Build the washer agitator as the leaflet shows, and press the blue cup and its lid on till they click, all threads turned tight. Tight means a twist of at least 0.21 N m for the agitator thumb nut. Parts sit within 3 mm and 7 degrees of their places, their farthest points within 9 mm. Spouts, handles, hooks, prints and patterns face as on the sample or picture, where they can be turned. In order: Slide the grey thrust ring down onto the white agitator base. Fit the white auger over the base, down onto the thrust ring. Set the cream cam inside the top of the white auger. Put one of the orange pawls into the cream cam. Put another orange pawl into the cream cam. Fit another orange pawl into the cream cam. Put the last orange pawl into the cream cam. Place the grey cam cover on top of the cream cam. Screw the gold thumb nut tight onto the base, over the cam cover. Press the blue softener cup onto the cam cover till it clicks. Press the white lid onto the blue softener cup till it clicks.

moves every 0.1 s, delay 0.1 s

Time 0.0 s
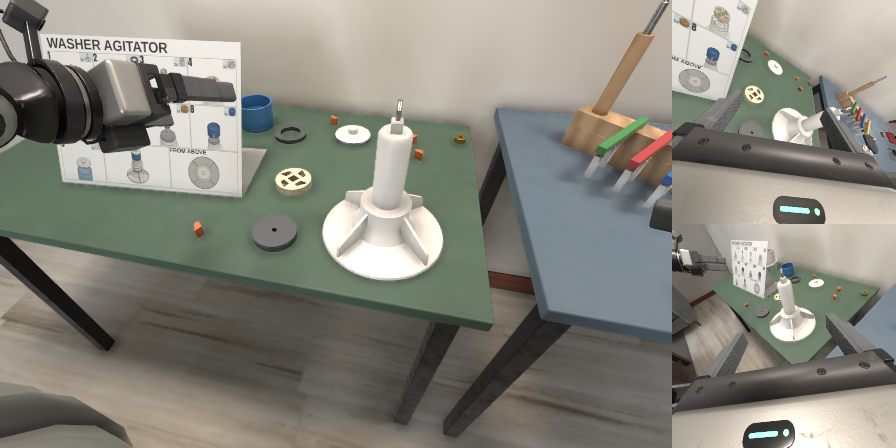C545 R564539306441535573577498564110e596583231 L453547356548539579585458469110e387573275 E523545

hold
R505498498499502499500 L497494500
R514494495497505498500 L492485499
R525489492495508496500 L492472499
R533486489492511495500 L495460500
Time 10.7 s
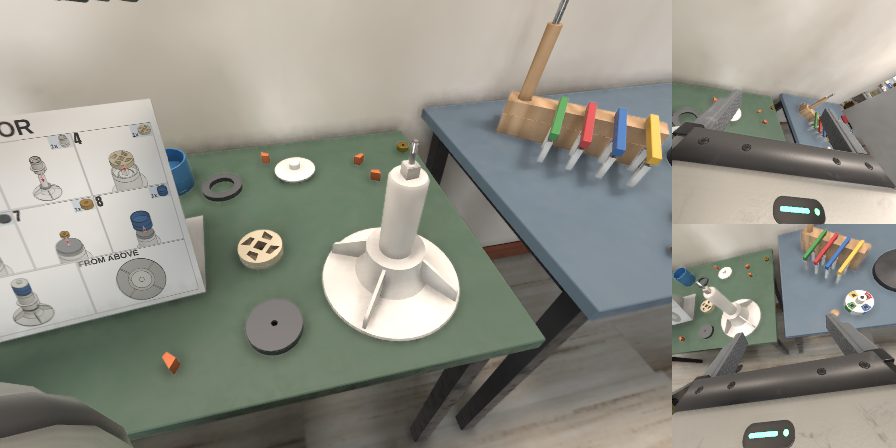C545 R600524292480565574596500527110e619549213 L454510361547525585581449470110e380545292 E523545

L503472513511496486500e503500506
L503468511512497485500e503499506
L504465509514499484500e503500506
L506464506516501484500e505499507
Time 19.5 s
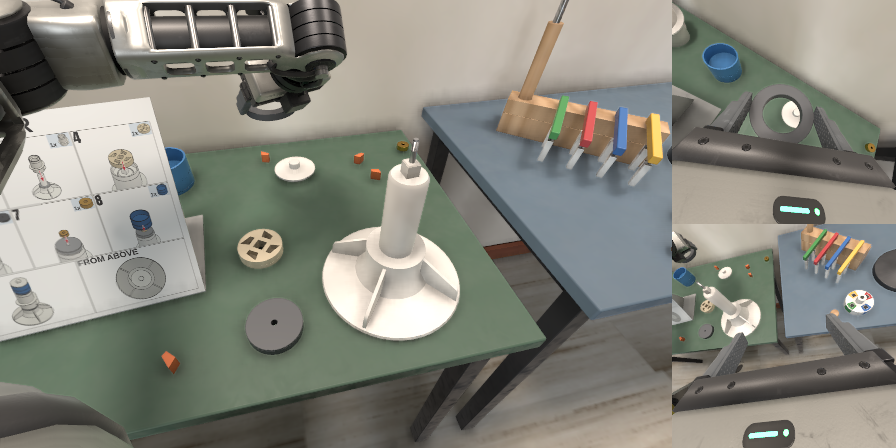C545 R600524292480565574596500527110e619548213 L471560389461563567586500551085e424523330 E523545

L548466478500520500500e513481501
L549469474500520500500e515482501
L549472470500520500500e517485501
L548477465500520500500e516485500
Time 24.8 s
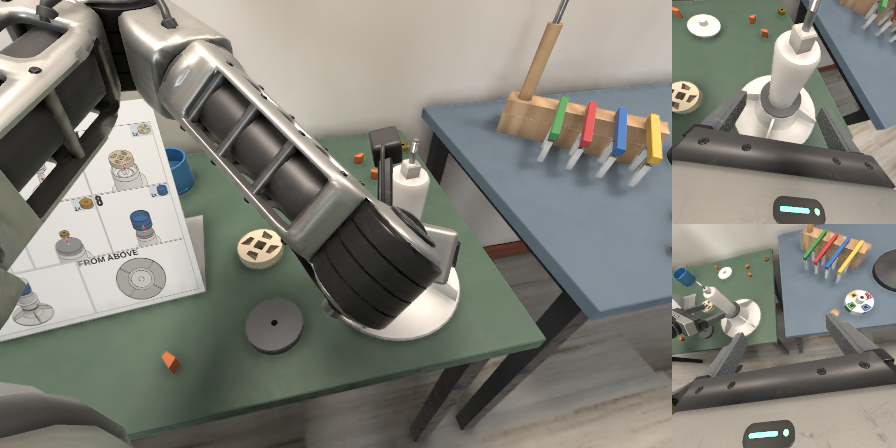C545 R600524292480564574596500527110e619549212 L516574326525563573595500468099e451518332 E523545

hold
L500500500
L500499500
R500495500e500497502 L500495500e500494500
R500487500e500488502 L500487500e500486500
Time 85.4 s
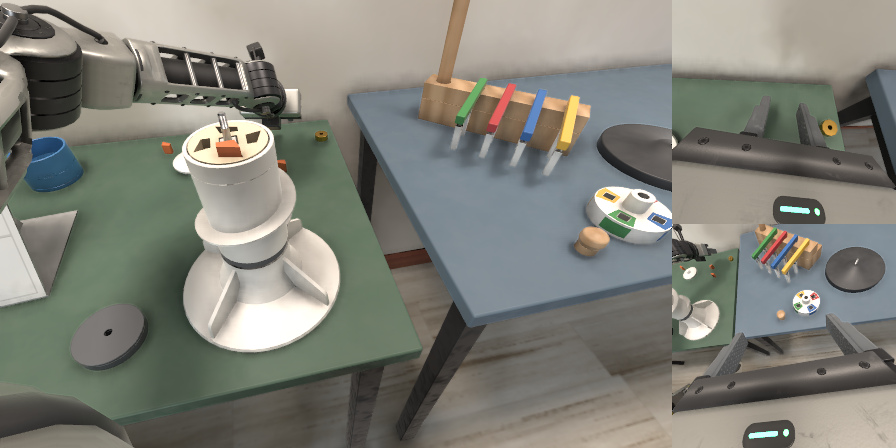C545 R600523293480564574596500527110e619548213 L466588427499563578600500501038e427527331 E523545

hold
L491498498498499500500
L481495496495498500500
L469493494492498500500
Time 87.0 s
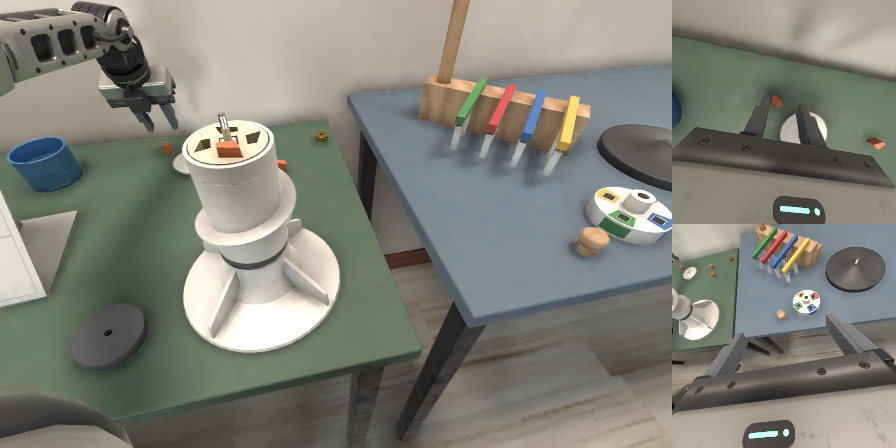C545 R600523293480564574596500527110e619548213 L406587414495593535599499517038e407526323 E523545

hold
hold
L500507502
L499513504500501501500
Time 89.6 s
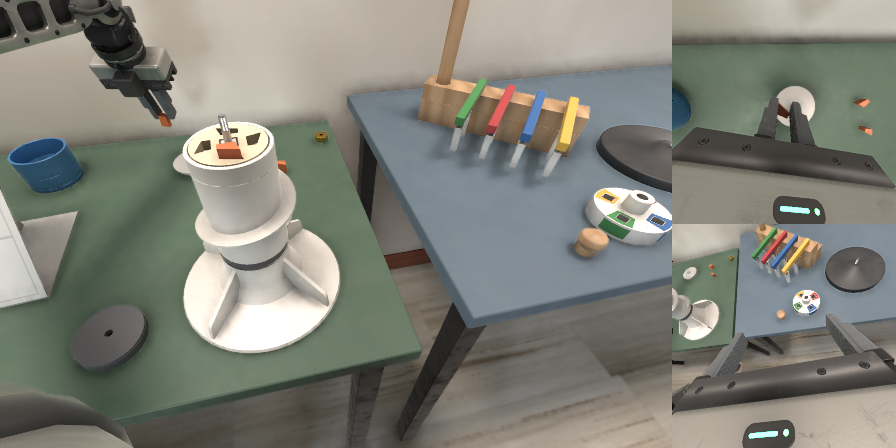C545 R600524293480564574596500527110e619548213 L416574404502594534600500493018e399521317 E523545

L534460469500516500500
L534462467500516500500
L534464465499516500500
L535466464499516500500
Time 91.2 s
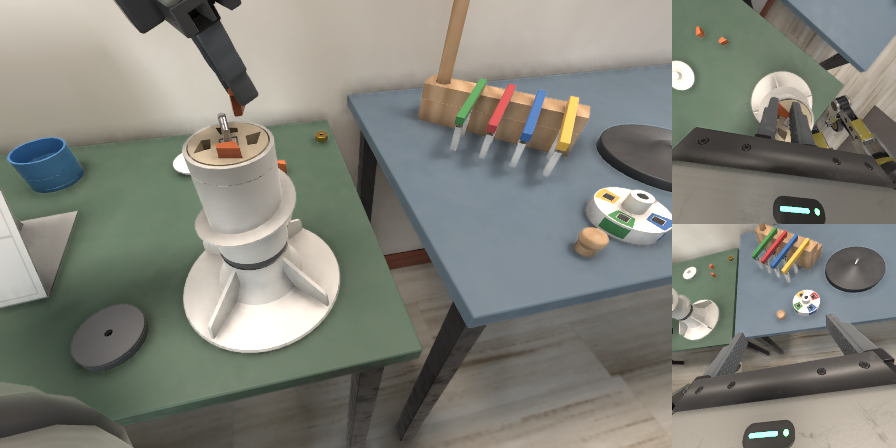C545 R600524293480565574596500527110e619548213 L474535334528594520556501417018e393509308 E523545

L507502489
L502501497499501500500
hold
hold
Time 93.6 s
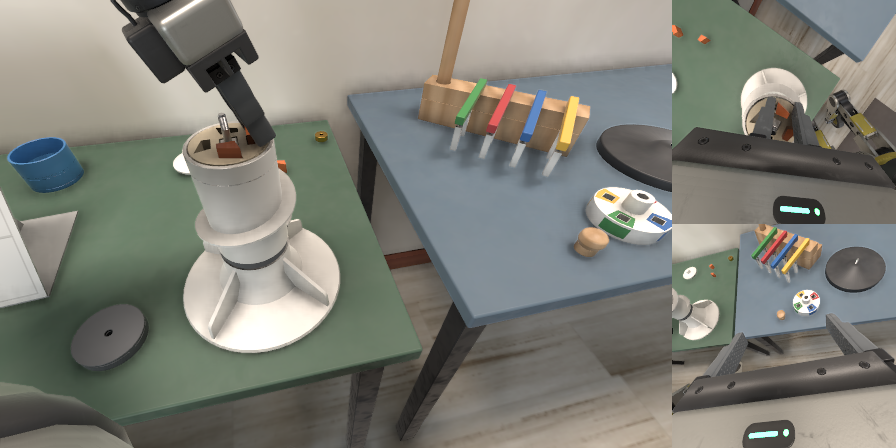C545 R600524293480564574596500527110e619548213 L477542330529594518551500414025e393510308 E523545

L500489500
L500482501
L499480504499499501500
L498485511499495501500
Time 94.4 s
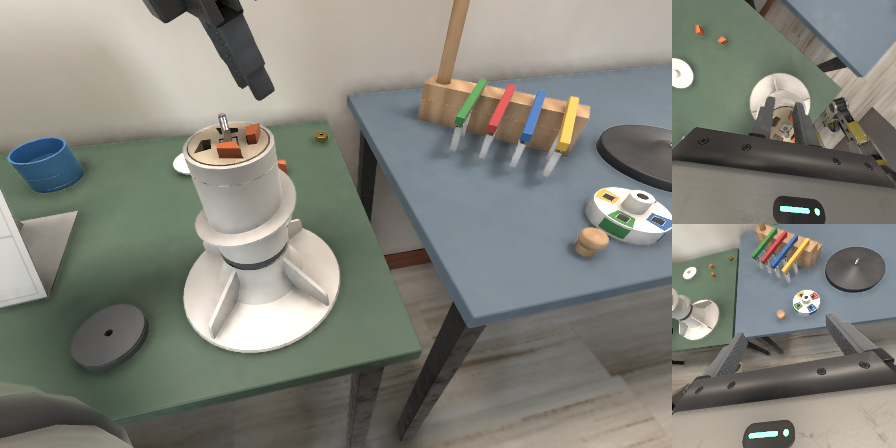C545 R600524293480564574596500527110e619548213 L476535340524595519563500422028e398506311 E523545

L493523557495476505500e522494515
L493527556496475504503
L493531554495475503500
L493535551495476503500
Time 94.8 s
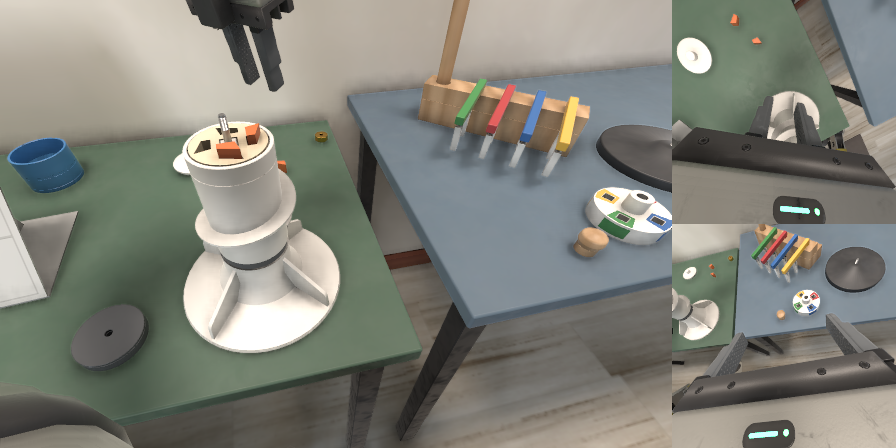C545 R600524293480564574596500527110e619548213 L474544365511598517586500449031e408505318 E523545

L494540548495476502500
L495544544495475501503
L495549538494475501500
L495551529494477500500
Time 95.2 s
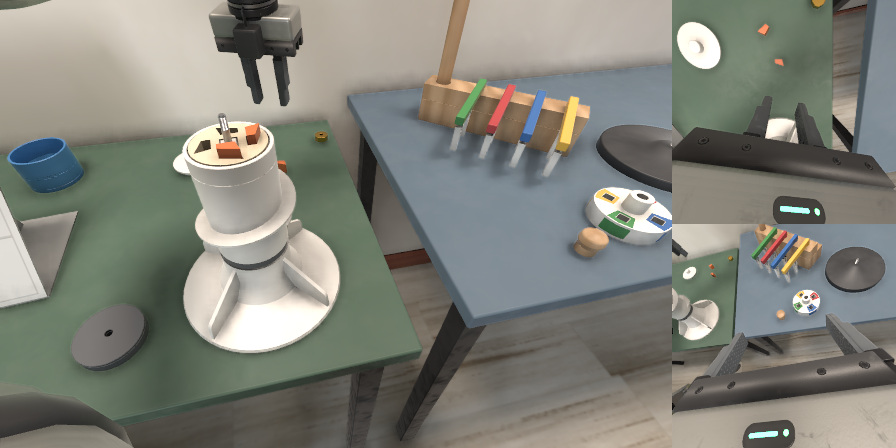C545 R600524293480565574596500527110e619548213 L471561386502599510599500484034e422510326 E523545

L496551519495479500500
L497545511496482500503
L499534504497487499500
L500522500499491499500
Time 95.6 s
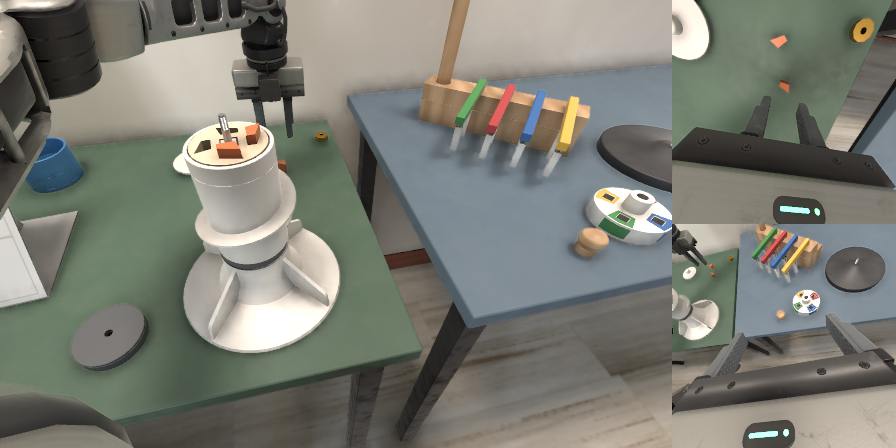C545 R600524293480565574596500527110e619548213 L469583395499600501599500516037e434521332 E523545

L500510499
L500503500500499500500
hold
L500499500
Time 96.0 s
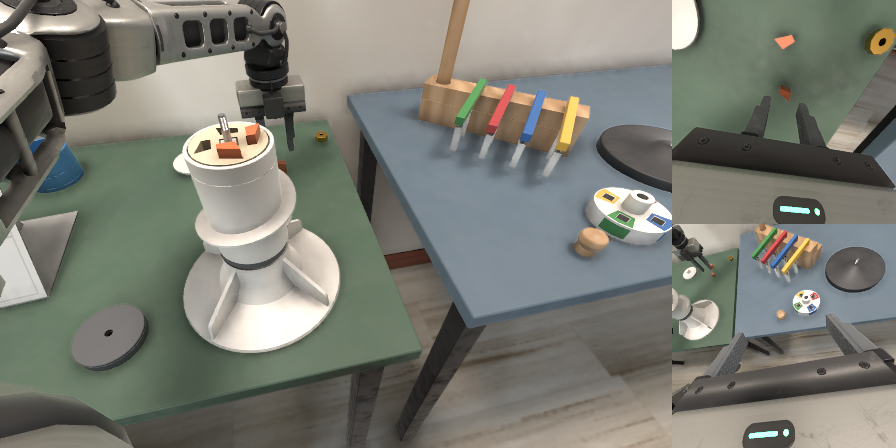C545 R600524293480564574596500527110e619548213 L469589395500600500597500524037e435524332 E523545

L500502500
L500508500500499500500
L500514499500498500500
L500517499500498500500
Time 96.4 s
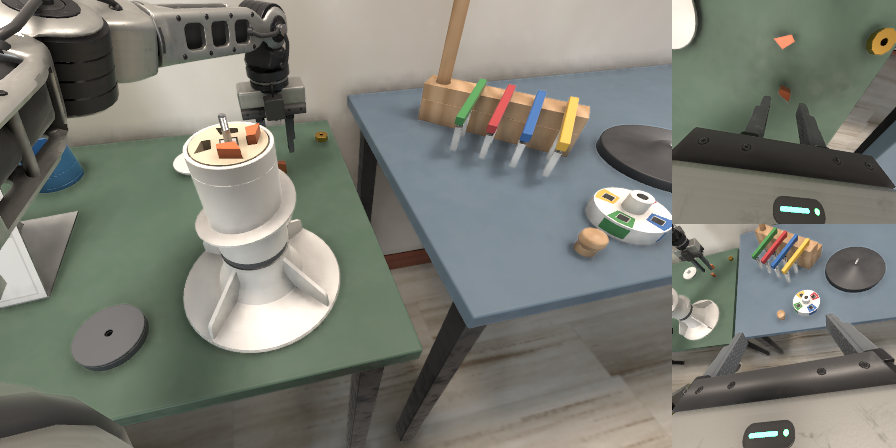C545 R600524293480564574596500527110e619548213 L469590395500600500597500525037e435525332 E523545

L500517500500498500500
L500514500
L500511500
hold
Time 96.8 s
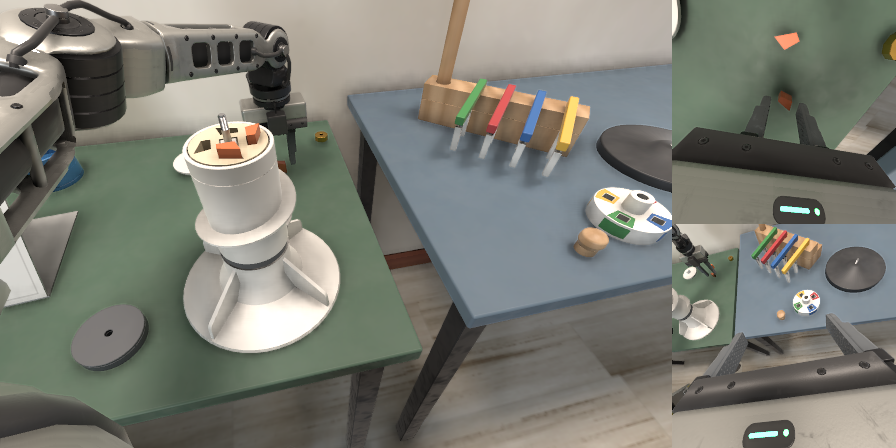C545 R600524293480565574596500527110e619548213 L469597395500600500596500527037e436528332 E523545

L500501500
L500500500500500500478
hold
hold
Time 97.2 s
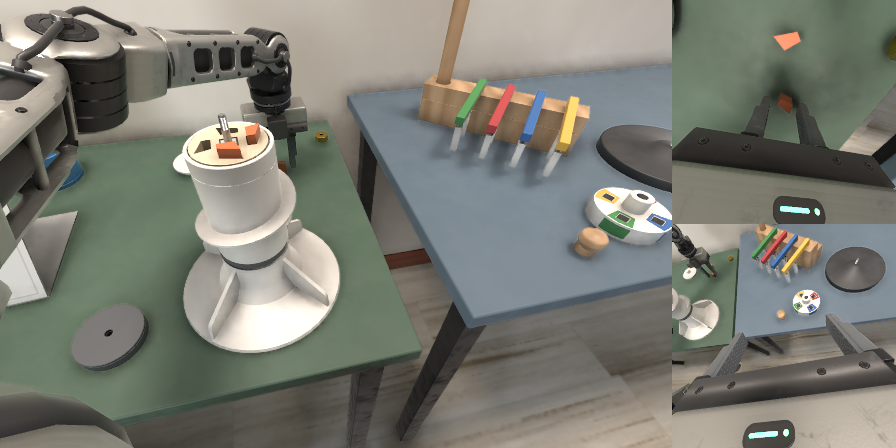C545 R600524293480564574596500527110e619548213 L469599395500600500596500528037e436529332 E523545

hold
hold
hold
L500490500500502500500
L499478499500504500500
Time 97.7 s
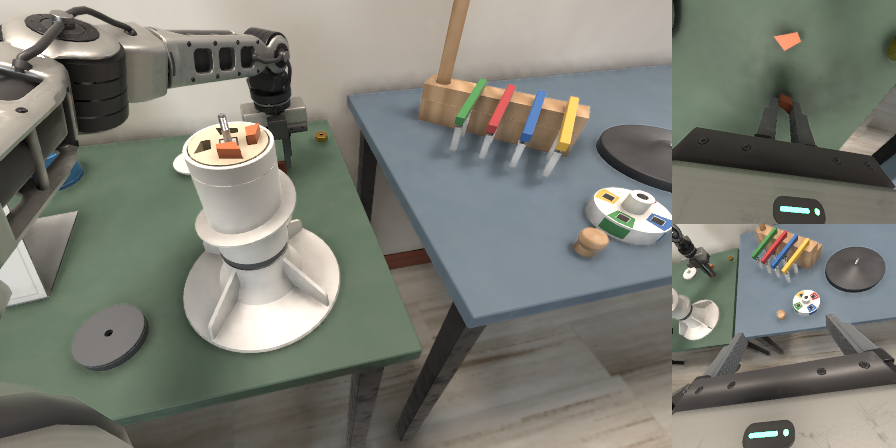C545 R600524293480565574596500527110e619548213 L469598395500600500596500527018e436529332 E523545

L498467496500509500500e491479497
L496460491500514500500
L493452485500518500500
L490449479499520500500
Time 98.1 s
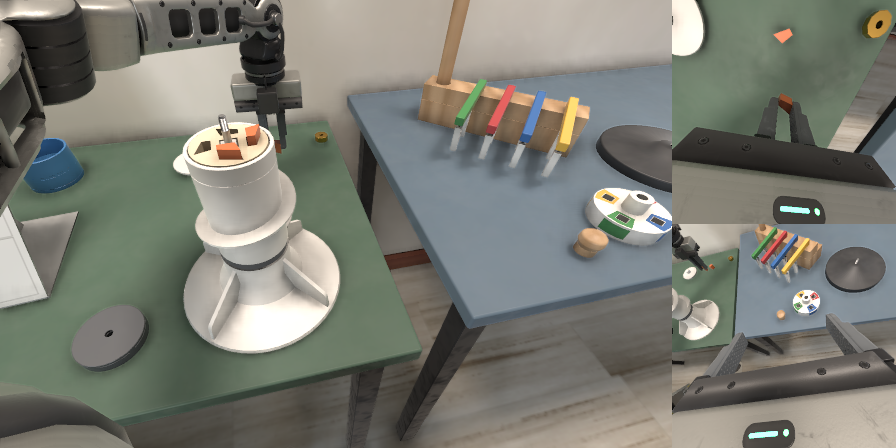C545 R600524293480564574596500527110e619548212 L468583392500600500599500511018e431521331 E523545

L489449474499521500500
L489450471500521500500
L489452467500521500500
L490455463499521501500
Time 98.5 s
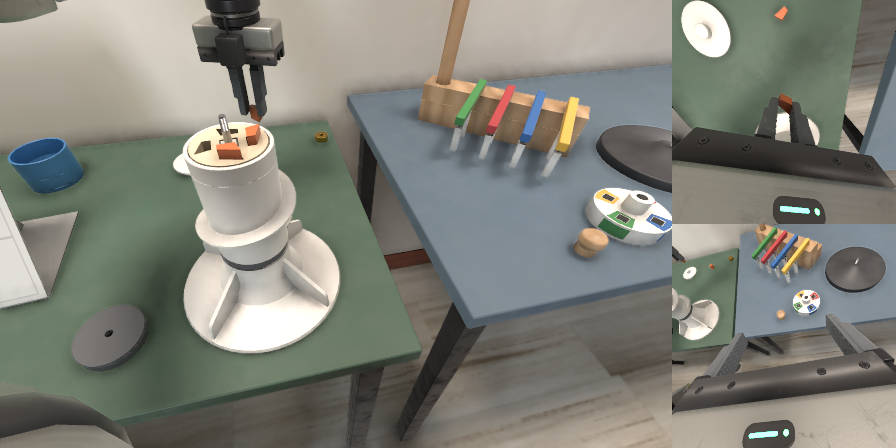C545 R600524293480564574596500527110e619548212 L463560380500600501598500479018e418511325 E523545

L491458460499521501500
L492461457499521500500e477489481
L494466453499521500500
L497472449499521500500
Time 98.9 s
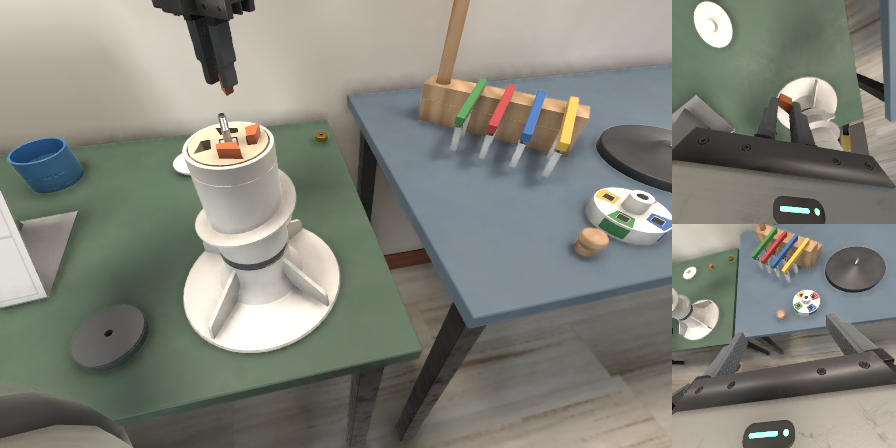C545 R600524293480565574596500527110e619548213 L459542362500600501586500449018e407505318 E523545

L501480445499521500500
L505489444499521500500
L509497449499519500500
L510503456498516500500
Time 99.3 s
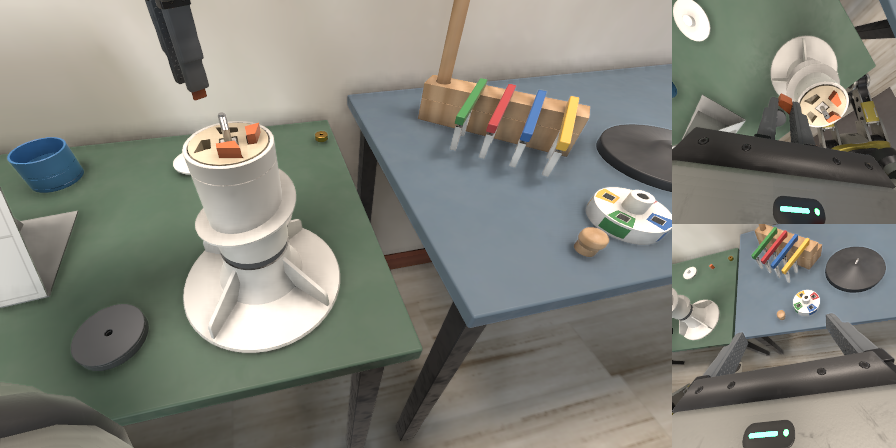C545 R600524293480565574596500527110e619548213 L459534338500600501565501424018e398505311 E523545

L509505467498512500500e497497496
L507504478499509500500
L504502488
L502501496
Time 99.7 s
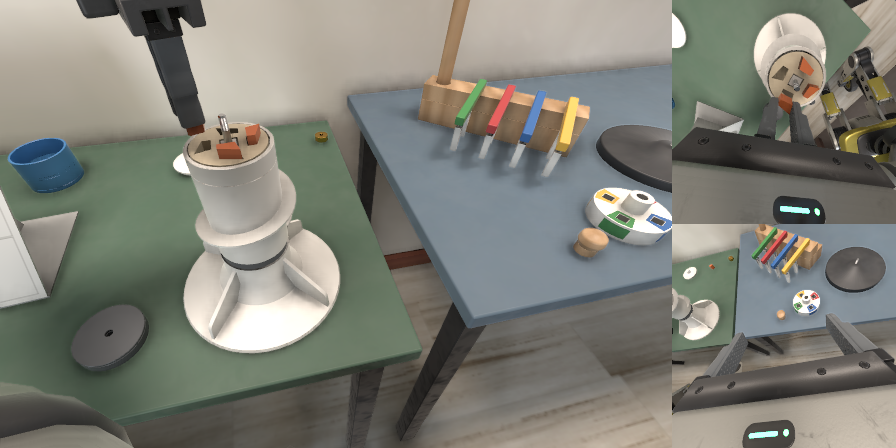C545 R600524293480564574596500527110e619548213 L462536326500600500552501414018e397505309 E523545

hold
hold
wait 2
L500505501
L499509501
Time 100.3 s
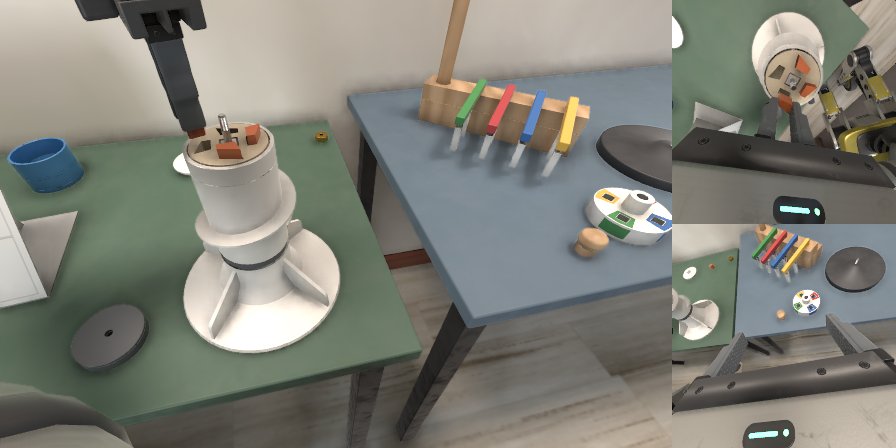C545 R600524293480564574596500527110e619548213 L463536325500600500552500414018e397505309 E523545

L499510501
L500508500
L500507500
L500506500
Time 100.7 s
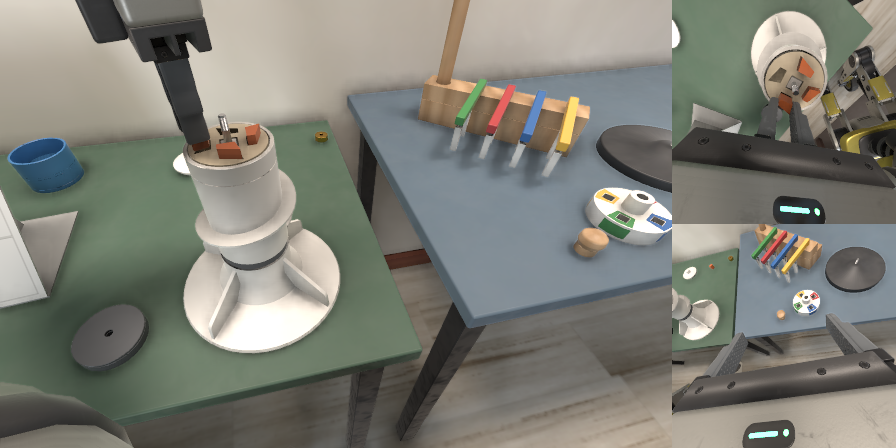C545 R600524293480565574596500527110e619548213 L463540325500600500552500414018e396507309 E523545

L500506500
L500506500
L500504500
hold
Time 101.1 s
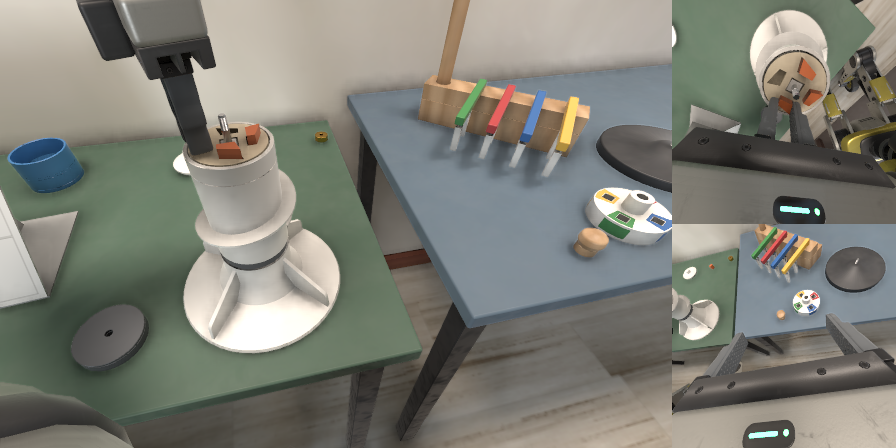C545 R600524293480564574596500527110e619548213 L463543325500600500552500414018e395508309 E523545

hold
R500493500 L500501500500501500510
R500486500 L500500500500501500506
R500480500 L500492500
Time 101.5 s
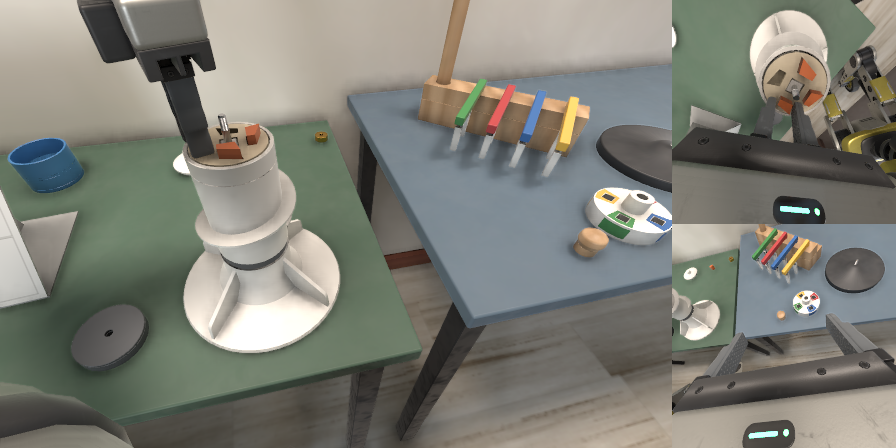C545 R600522293480564574596500527110e619547213 L463543325500600500551500414028e395508309 E523545

R500478500e503483509 L500482500
R500480500e503482504 L501478498
R500486500e502487502 L502480494
R500493500e501493500 L507485482
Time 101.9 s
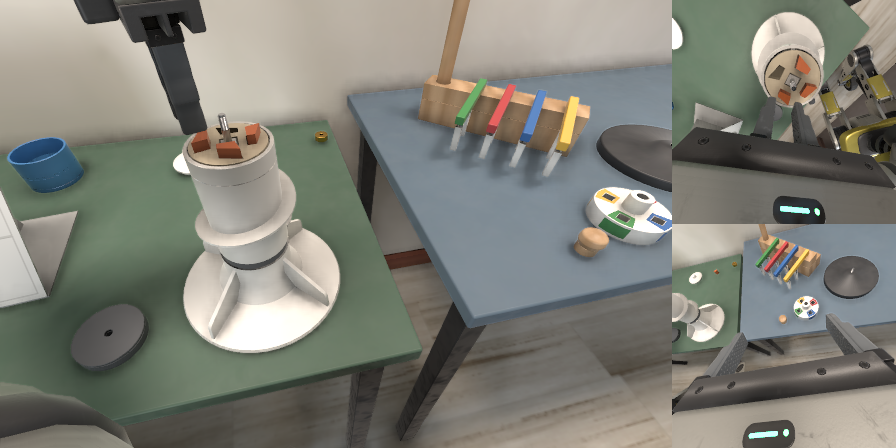C545 R600513293480565574596500527110e621540217 L463536325500600500551500414024e397506309 E523545

Re500500501 L512491471
L516498464
R500500500500499500500 L517503463
L514505470
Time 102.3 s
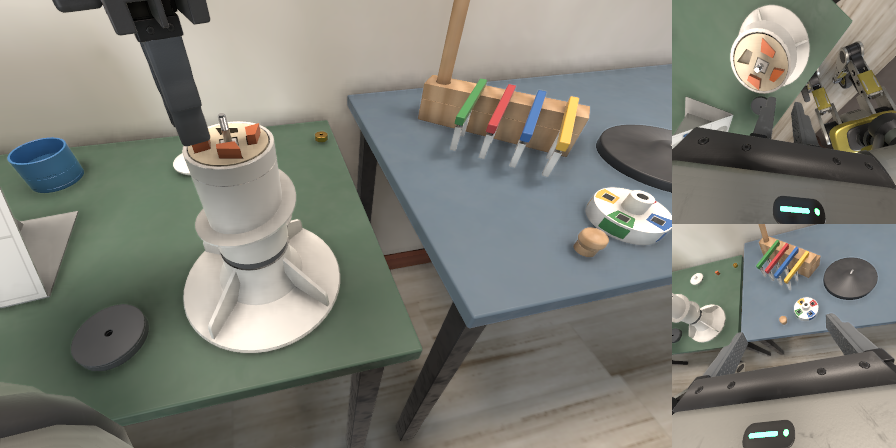C545 R600512293480565574596500527110e621539217 L468533312500600500551500414024e399501309 E523545

L510505480
L505503490
L502501497
hold
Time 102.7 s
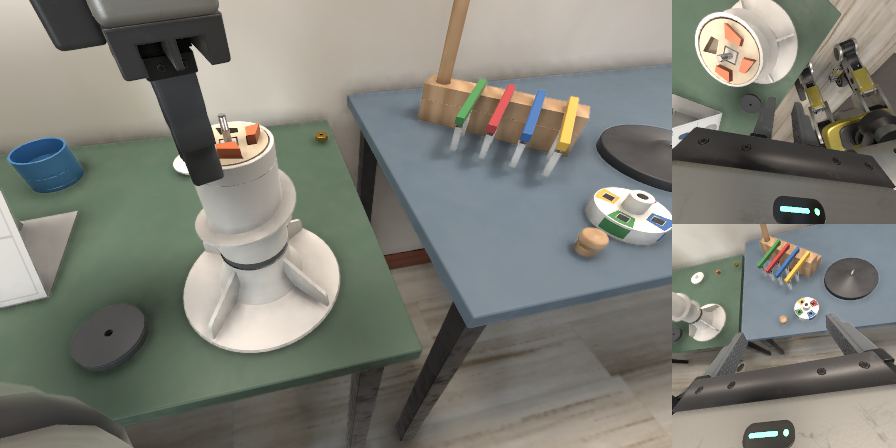C545 R600512293479565573596500527110e621539217 L472534304500600500551500414024e402497310 E523545

hold
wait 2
B500500502
B500500507
B500500515
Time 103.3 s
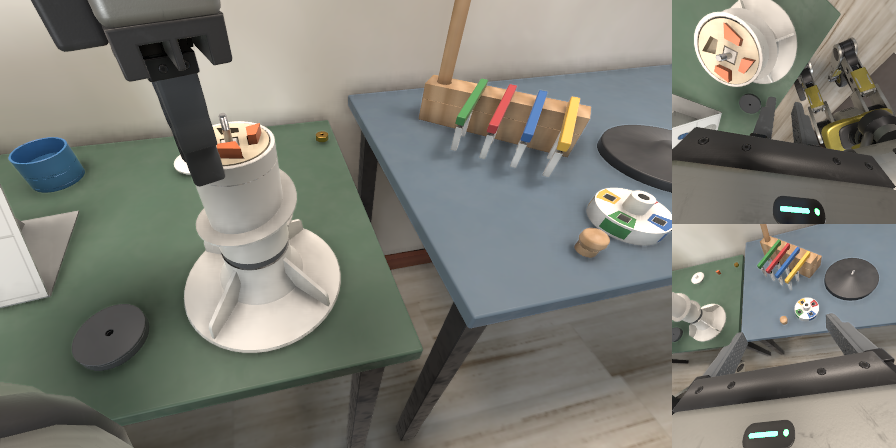C545 R600512293479565573596500527110e621539217 L472534304500600500551500414024e403497310 E523545

B500500524
R499500501 L499500500 B500500532
Le499497497 B500500539
B500500545
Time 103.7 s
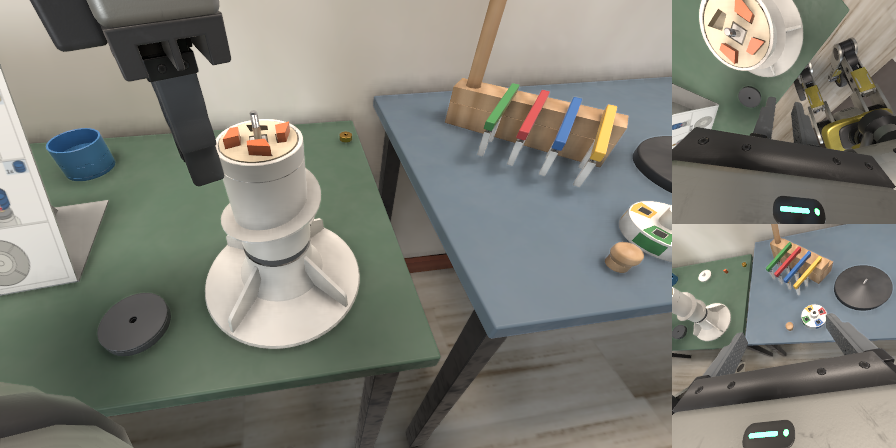C545 R600512293479565573596500527110e620539215 L472534304500600500551500414024e403497311 E523545

L500500500500499500500 B500500552
B500500558
B500500564
R500500501 B500500568
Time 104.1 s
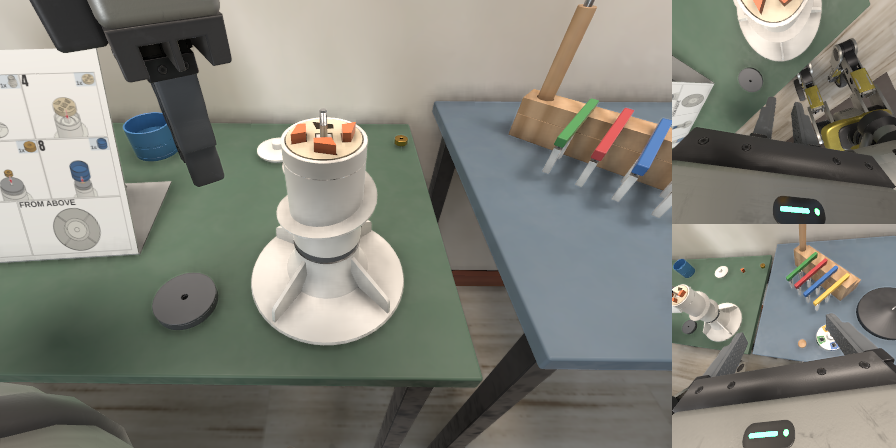C545 R600512293479565573596500527110e620539214 L472535304500600500552500414024e404497311 E523545

B500500572
L499500500 B500500576
B500500578
B500500580
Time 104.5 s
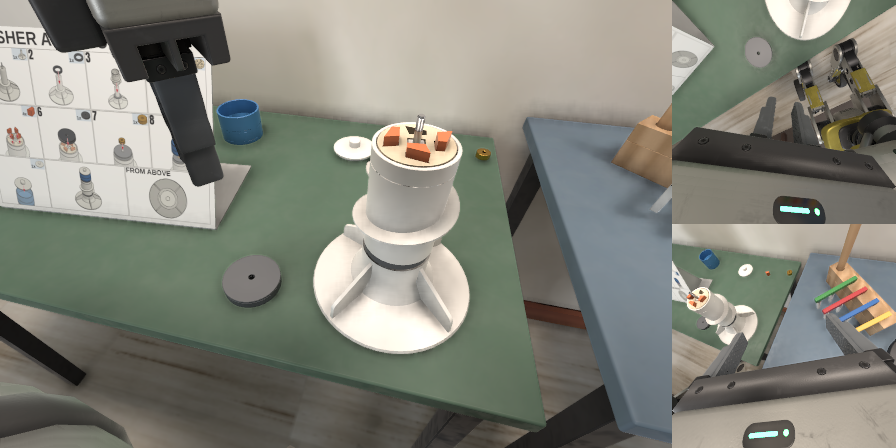C545 R600512293479565573596500528110e620539214 L471535304500600500552500414024e404497312 E523545

B500500581
B500500581
B500500580
B500500579
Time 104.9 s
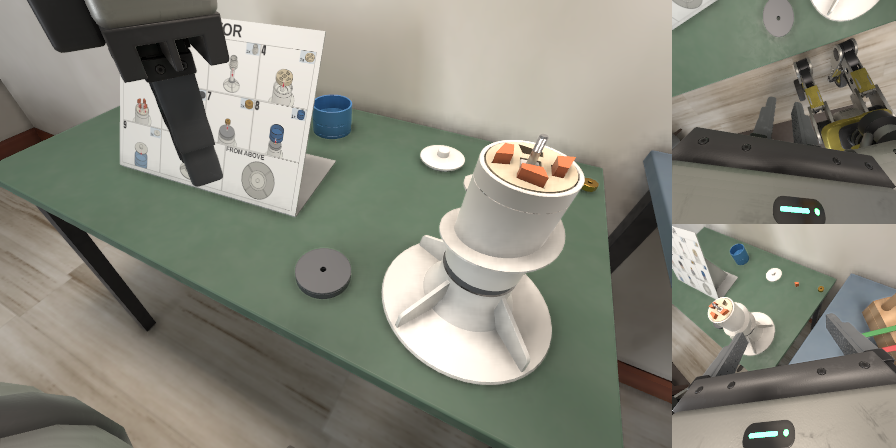C545 R600512293479565573596500528110e620539214 L471535304500600500552500414024e404497312 E523545

B500500577
B500500574
B500500570
B500500566
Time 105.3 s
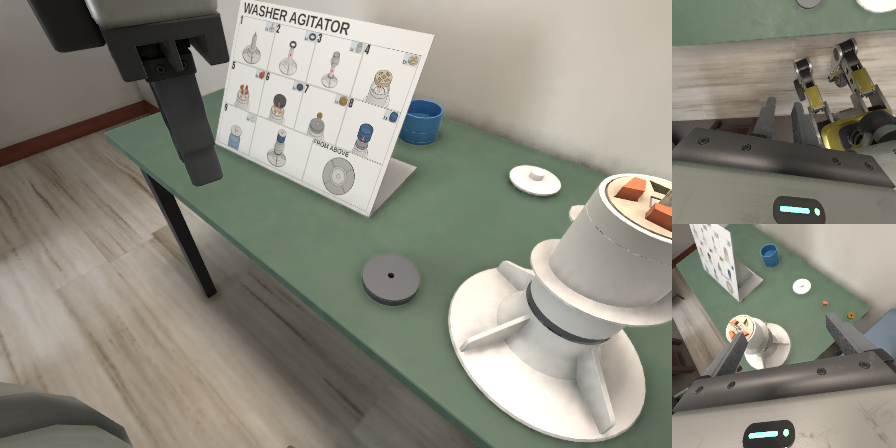C545 R600512293479565573596500528110e620539214 L471535304500600500552500414024e404497312 E523545

B500500561
B500500555
R500500499 B500500548
L501500500 B500500541
